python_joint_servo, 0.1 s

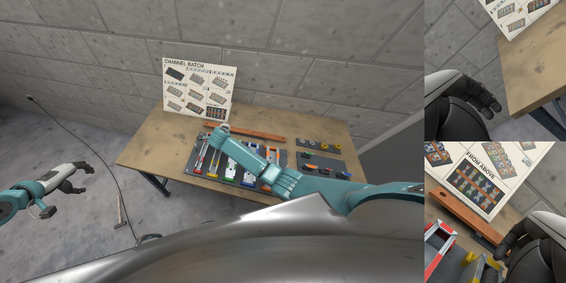R joints 24 10 -37 84 -23 -79 74, 523 -187 40, 14 -8 -99, 80 -58 16, 6, tips 18 32 106, 18 62 107, 7 44 74. L joints -17 51 11 118 51 -50 -1, 401 380 136, 13 -3 -99, -96 26 -14, 50, tips 15 -14 125, 21 -79 126, 4 -79 125. Torso joints 399. Base. Head -15 55. Camera 110 -19 639, 55 -15 -82, -26 -97 0
right.servo_j([0.424, 0.179, -0.654, 1.465, -0.410, -1.381, 1.293])
right.gripper.move(0.006)
right.move_thumb(0.018, 0.032, 0.106)
right.move_index(0.018, 0.062, 0.107)
right.move_middle(0.007, 0.044, 0.074)
left.servo_j([-0.293, 0.885, 0.187, 2.052, 0.898, -0.876, -0.011])
left.gripper.move(0.050)
left.move_thumb(0.015, -0.014, 0.125)
left.move_index(0.021, -0.079, 0.126)
left.move_middle(0.004, -0.079, 0.125)
torso.move(0.399)
base.move(0.000, 0.000, 0.000)
head.move(-0.261, 0.961)

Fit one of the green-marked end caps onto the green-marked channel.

right.servo_j([0.429, 0.182, -0.647, 1.498, -0.401, -1.410, 1.271])
right.gripper.move(0.013)
right.move_thumb(0.018, 0.027, 0.106)
right.move_index(0.017, 0.067, 0.107)
left.gripper.move(0.051)
left.move_middle(0.004, -0.080, 0.125)
